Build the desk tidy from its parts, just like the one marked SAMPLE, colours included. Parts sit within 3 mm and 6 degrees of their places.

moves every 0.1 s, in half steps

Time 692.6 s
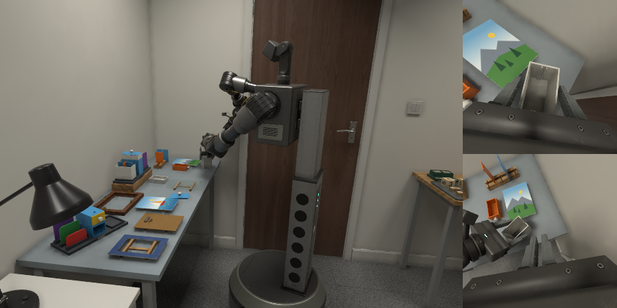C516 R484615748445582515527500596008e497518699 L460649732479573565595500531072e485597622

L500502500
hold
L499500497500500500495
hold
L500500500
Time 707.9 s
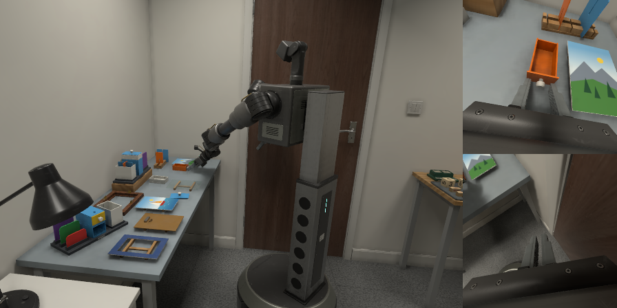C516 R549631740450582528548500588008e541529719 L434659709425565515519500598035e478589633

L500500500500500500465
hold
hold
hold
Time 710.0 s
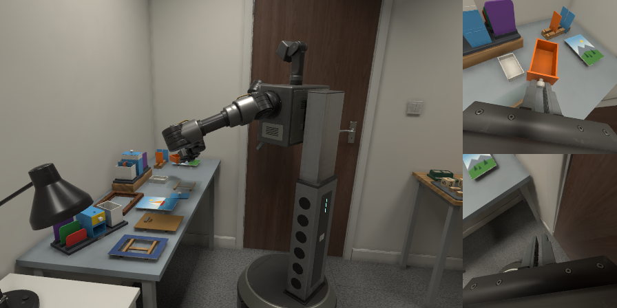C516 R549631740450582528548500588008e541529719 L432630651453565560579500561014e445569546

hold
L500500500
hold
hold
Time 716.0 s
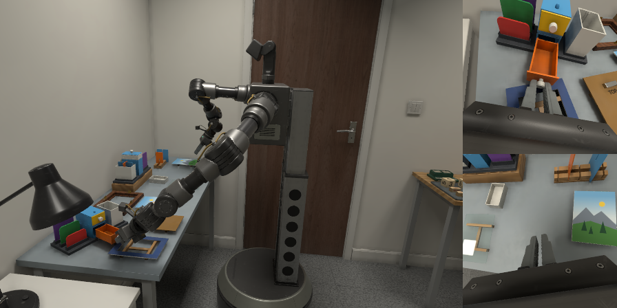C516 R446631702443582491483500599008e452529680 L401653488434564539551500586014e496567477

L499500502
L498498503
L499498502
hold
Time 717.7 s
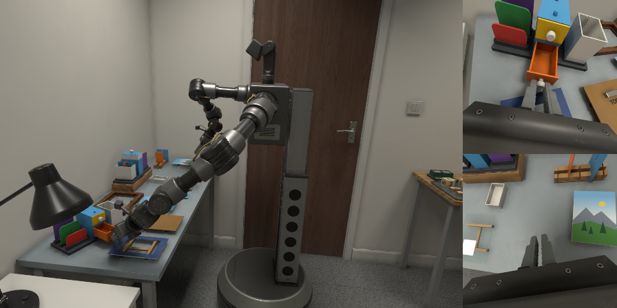C516 R446631702443582491483500599008e452529680 L396653491434564539551500586014e492568480

hold
hold
hold
L486500510
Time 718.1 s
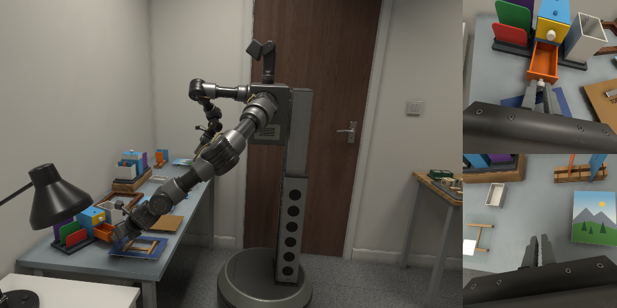C516 R446631702443582491483500599008e452529680 L396653491434564539550500586014e492568480

L467502519502500501500
L455502527
L449500531
L448498532
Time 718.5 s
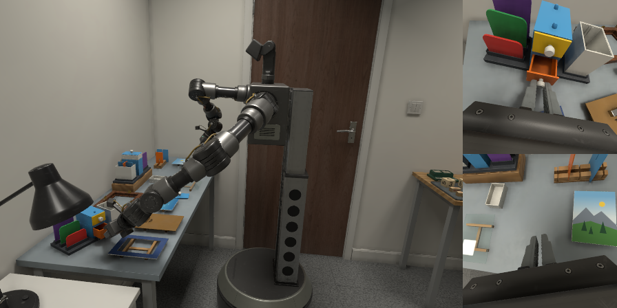C516 R446631702443582491483500599008e452529680 L386653497434564539550500586014e485571485

L449500531
L462500523
L478498514
L493498507
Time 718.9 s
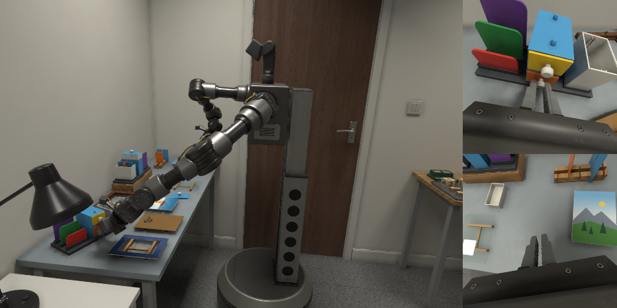C516 R446631702443582491483500599008e452529680 L379653501434564539550500586014e478573491

hold
hold
L501498503500500500510
hold
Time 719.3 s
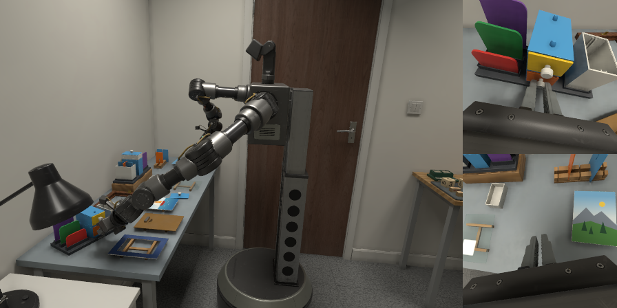C516 R446631702443582491483500599008e452529680 L379653501434564538550500587014e478573491

hold
hold
hold
hold
L509492494
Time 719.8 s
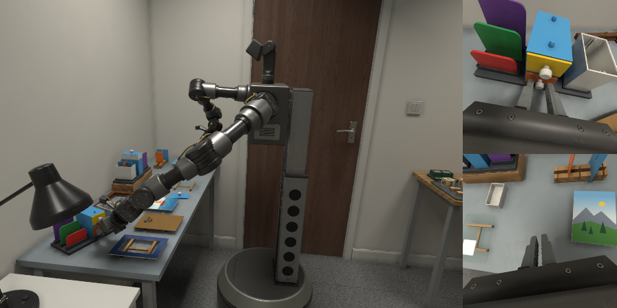C516 R446631702443582491483500599008e452529680 L379653501434564539550500586024e478573491

L523478484
L535468478
L536464479
L529474486
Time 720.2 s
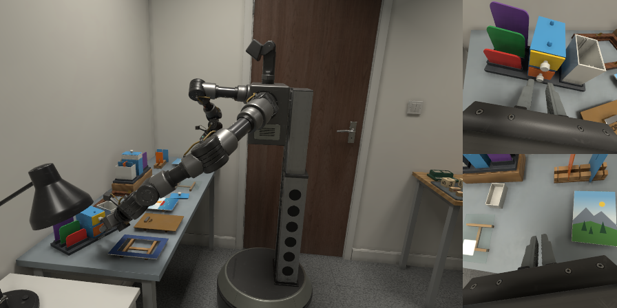C516 R446631702443582491483500599008e452529680 L385647498433564539550500587024e485568484

L515488493
L503498499
hold
hold
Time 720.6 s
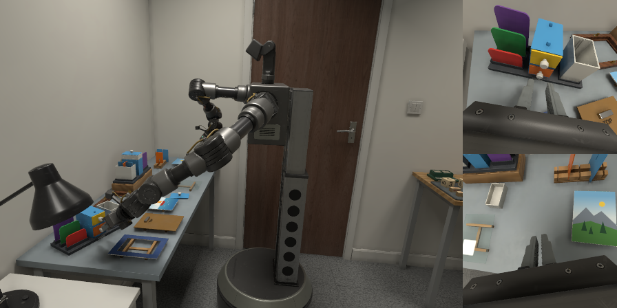C516 R446631702443582491483500599008e452529680 L387646497434564539550500587024e487566482

hold
L501454503500500500540
L501412513500500500540
L506412541500498500540
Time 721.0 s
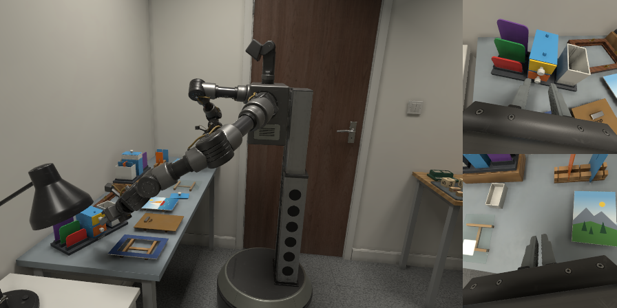C516 R446631702443582491483500599008e452529680 L387637498434564539550500587043e489561479

L509442575498496499531
L509470596498494499500
L509490606499494497500
L511500607499494497500
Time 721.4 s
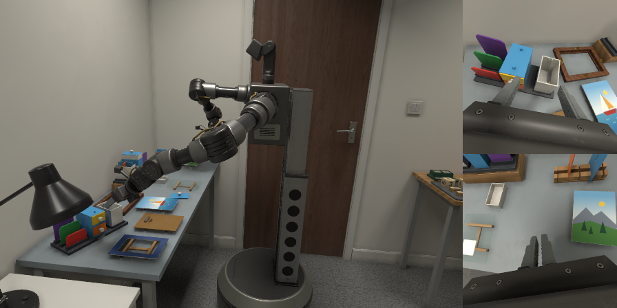C516 R446631702443582491483500599008e452529680 L389629517433565535547500589074e491558477

L511500607499494497500
L512500608499494497500
L512500608499494497500
L511502610499494497500e457518534
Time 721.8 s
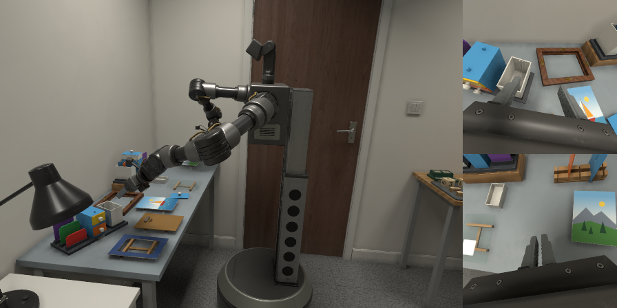C516 R446631702443582491483500599008e452529680 L392629540432567531542500591074e485561481

L510500609498494499500e451516539
L511500607498494499500
L512500608499492497500
L511500610499492497500
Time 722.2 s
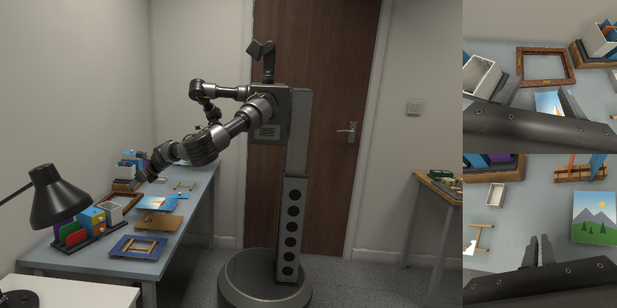C516 R446631702443582491483500599008e452529680 L394629564432568527537500593074e474566491

L510500609499494497500
L511500607499494497500
L512498608499494497500
L512500608499494497500
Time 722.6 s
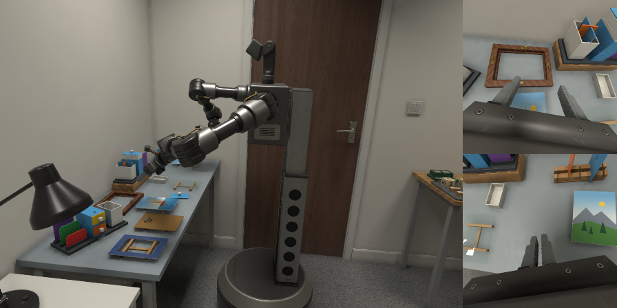C516 R446631702443582491483500599008e452529680 L396629587432569524533500594074e462572508

L511500607498494499500
L511500607498492499500
L512500608499492497500e460514618
L512500608499494497500
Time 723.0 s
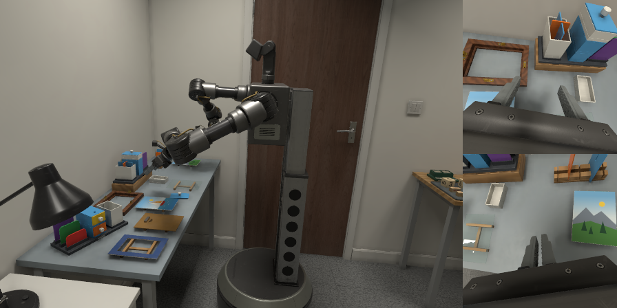C516 R446631702443582491483500599008e452529680 L399629611432570520528500596074e452576531

L511500607498494496500
L512500608498494496500
L512500608499492497500
L512504608499492497500
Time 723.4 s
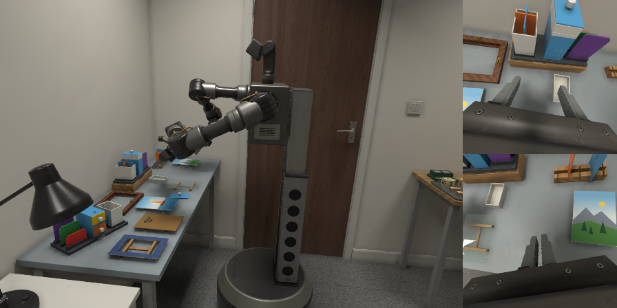C516 R446631702443582491483500599008e452529680 L401630634433572516523500597074e449579558

L513512604499494497500
L511540586500496500500
L505568562500496500500
L497578532
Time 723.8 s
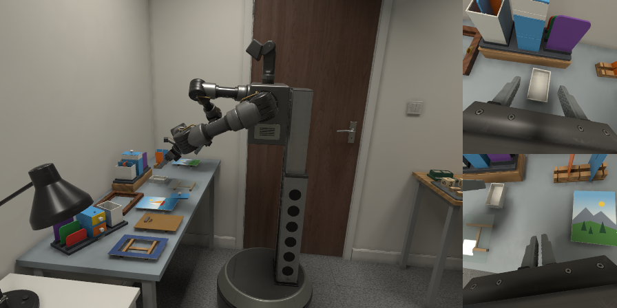C516 R446631702443582491483500599008e452529680 L403638653433573512519500598074e452580578

L490572510
L491544499
hold
hold
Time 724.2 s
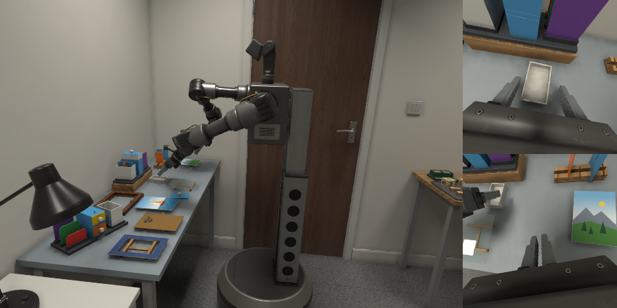C516 R446631702443582491483500599008e452529680 L402648655433573513519500598074e453581581

L499500497
L497506498
L483532500
L472554502
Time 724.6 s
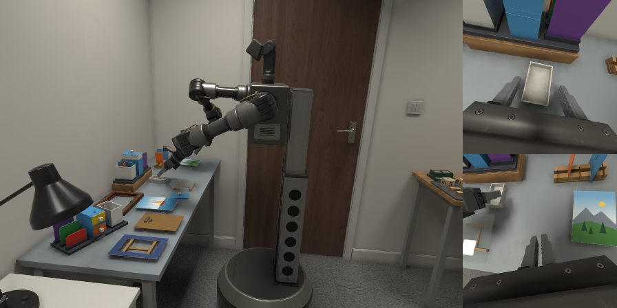C516 R446631702443582491483500599008e452529680 L400651655433573513519500598074e453581581

L472552502
L482538502500500500500
L493518500
hold
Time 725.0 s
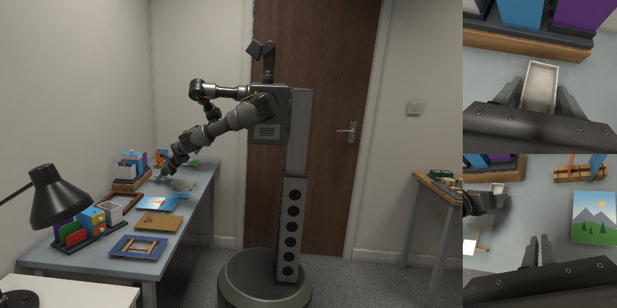C516 R446631702443582491483500599008e452529680 L396659655433573512519500598074e455582586

L500500500
L500500500500500500495
hold
hold
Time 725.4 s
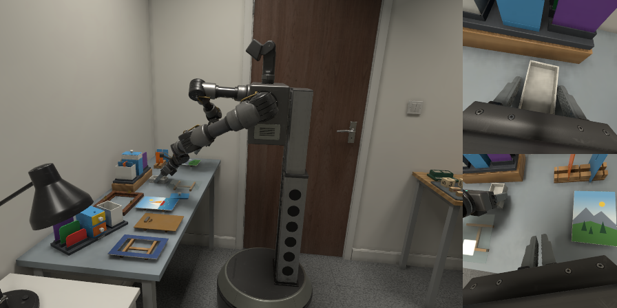C516 R446631702443582491483500599008e452529680 L396659655433573512519500598069e455582586

L500500500500500500495
hold
L500500500500500500495
hold
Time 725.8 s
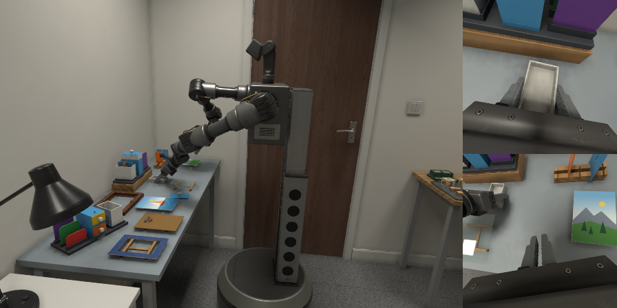C516 R446631702443582491483500599008e452529680 L396659655433573512519500598059e455582586

L500500500500500500495
hold
L500500500500500500495
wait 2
L503460499
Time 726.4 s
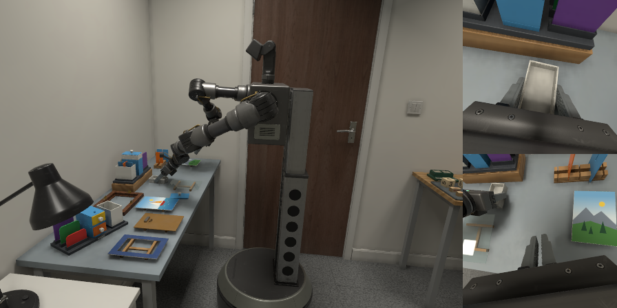C516 R446631702443582491483500599008e452529680 L396659655433573512518500598057e455582586

L501420498
L498394496
L496388488
L491394467500502500500
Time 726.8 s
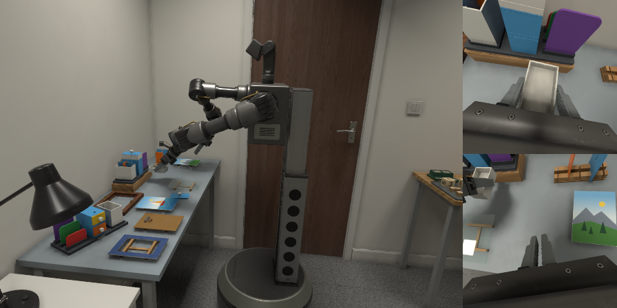C516 R446631702443582491483500599008e452529680 L396639654433573513519500598057e450576580

L486408444500504500500
L479434418500504500500
L476460398500506500500
L475482388500506500500
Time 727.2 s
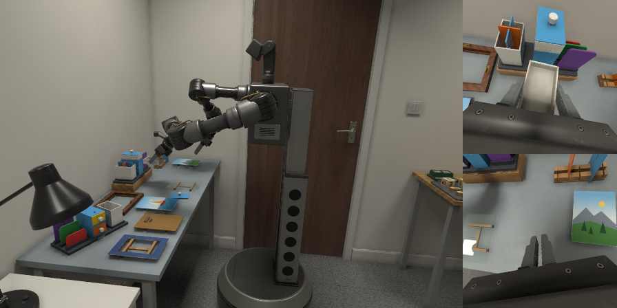C516 R446631702443582490483500599008e452529680 L392625638434573515523500597057e446572563

L475494385500508500500
L475500388500508500500
L476500391500506500500
L477498389500506500500
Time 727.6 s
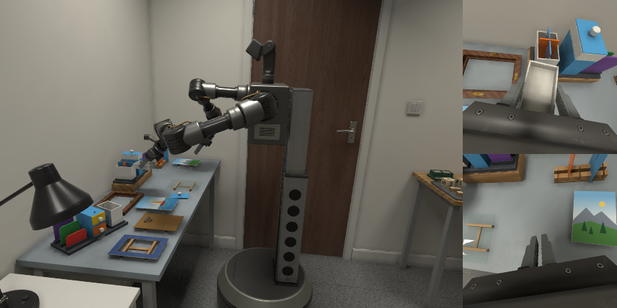C516 R446631702443582491483500599008e452529680 L387624614435573519528500596057e448569538

L477498389500508500500
L476498391500508500500
L475500388500508500500
L475500388500506500500
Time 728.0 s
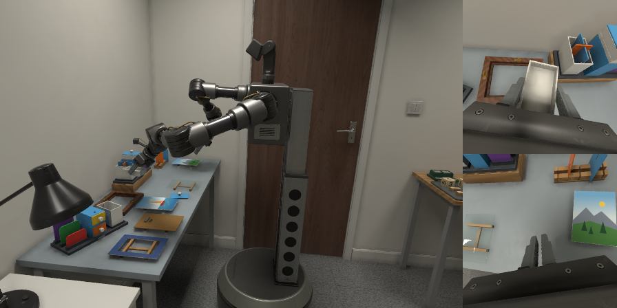C516 R446631702443582491483500599008e452529680 L382624590436573523533500594057e454566517

L477500389500506500500
L478500392500508500500
L477500389500508500500
L477498389500506500500
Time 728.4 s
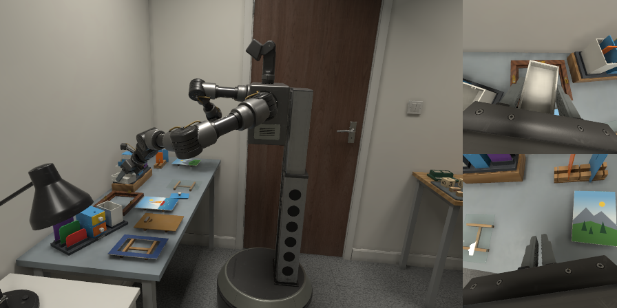C516 R446631702443582491483500599008e452529680 L377624566437574526538500592057e463563502

L477498389500506500500
L475500388499508502500
L476500391499508502500
L476498391500506500500
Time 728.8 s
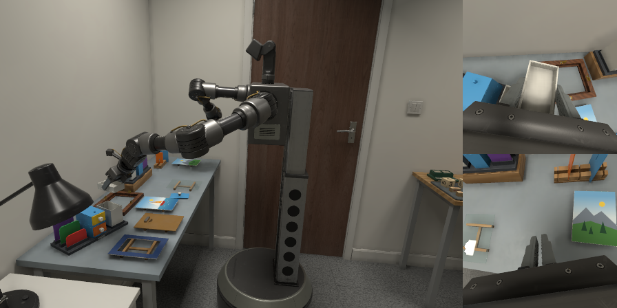C516 R446631702443582491483500599008e452529680 L372624542439573529544500590057e469560494

L477498389500506500500
L477500389500506500500
L477502396500506500500
L482514414500504500500
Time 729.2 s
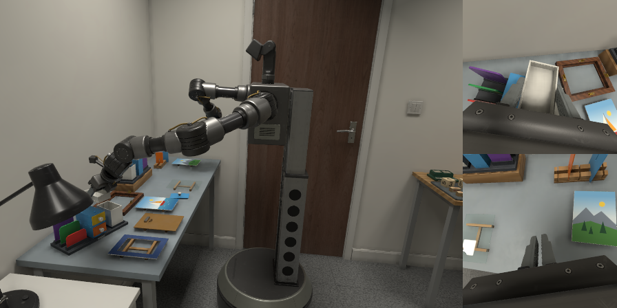C516 R446631702443582491483500599008e452529680 L367624518440573533548500588057e468557493

L487524435499504502500
L492518465
hold
hold
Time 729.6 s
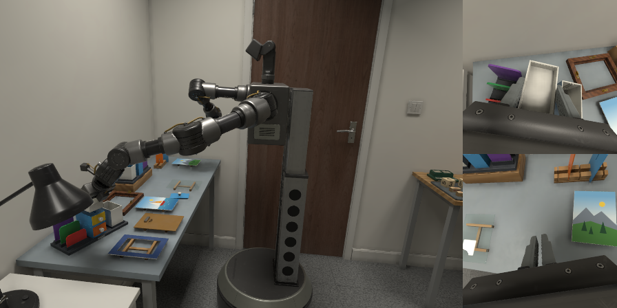C516 R446631702443582491483500599008e452529680 L365628509441573534550500587057e466558497

L502498501
L502500501
L502508501499500497500
L501514503
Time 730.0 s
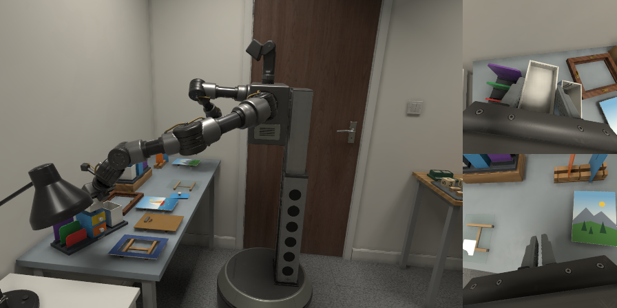C516 R446631702443582491483500599008e452529680 L365629509441573534550500587057e465558497

L499516502
L502516501
L501514498
L500512500
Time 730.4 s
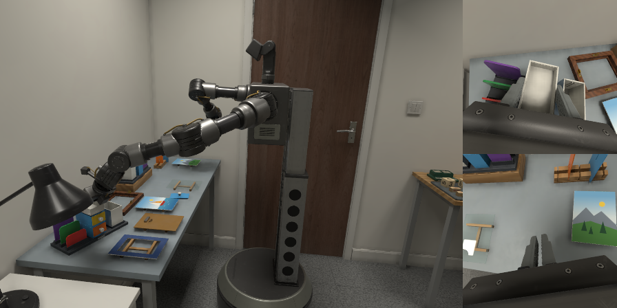C516 R446631702443582491483500599008e452529680 L365632509441574533550500587057e464560499

hold
L502504501
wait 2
L502502501
L502500501499500497510
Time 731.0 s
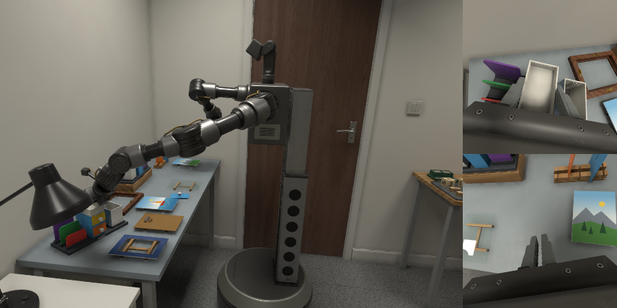C516 R446631702443582491483500599008e452529680 L365633509441573534550500587057e465561499

hold
hold
L500498500500500500500
L501494498
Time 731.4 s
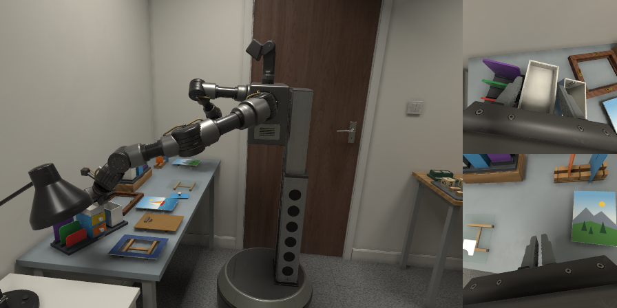C516 R446631702443582491483500599008e452529680 L365633509441574533550500587067e464560499

L507480497
L512464494
L516456491
L516458491
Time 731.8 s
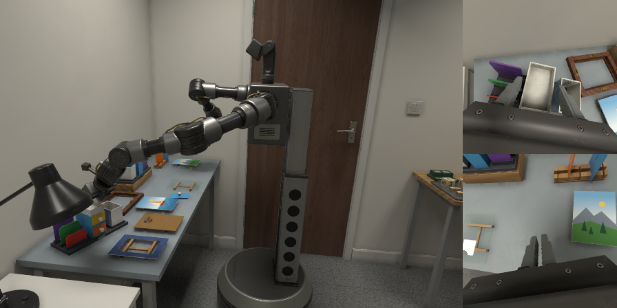C516 R446631702443582491483500599008e452529680 L367626508441574533549500587067e468557494

L511474495
hold
L499500502
hold
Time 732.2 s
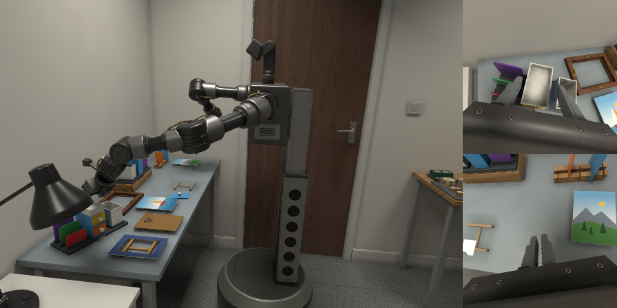C516 R446631702443582491483500599008e452529680 L368623507441574533549500587067e469555492

hold
hold
L527486535499494497495
L553472571498488496500
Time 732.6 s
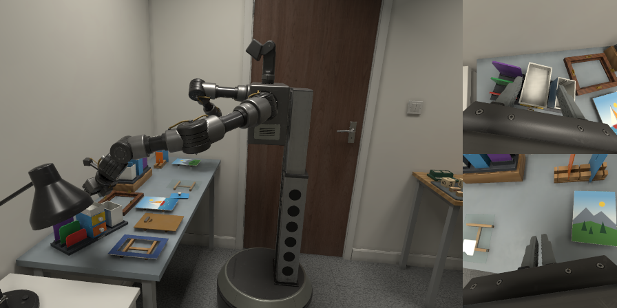C516 R446631702443582491483500599008e452529680 L370622510442574532548499588067e472555490

L568466584496486495500
L572470586497486493495
L569482587497486493500e515486486
L566492587497486493495
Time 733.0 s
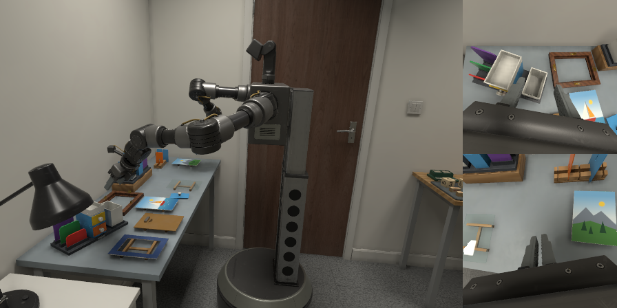C516 R446631702443582491483500599008e452529680 L385616528441577524538500592057e479552483

L567498590498486492500
L568500591498486492495
L569502590497486493500
L571504591498484492495
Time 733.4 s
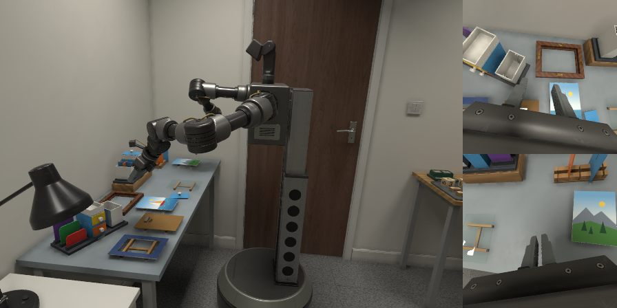C516 R446631702443582491483500599008e452529680 L400616548443581516528500596047e475553486

L569510590498484492500
L567518590498486492495e429498570
L567528590498486492500e420486588
L566534584498486492500e417470603
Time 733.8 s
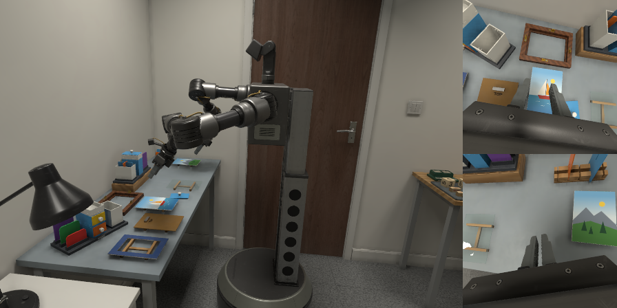C516 R446631702443582491483500599008e452529680 L414620567446584510517499599037e461553500

L566544584498486492500e416468622
L563550581498486492500e422466641
L563554578498486492500e432466657
L561554577498484492500e446474669
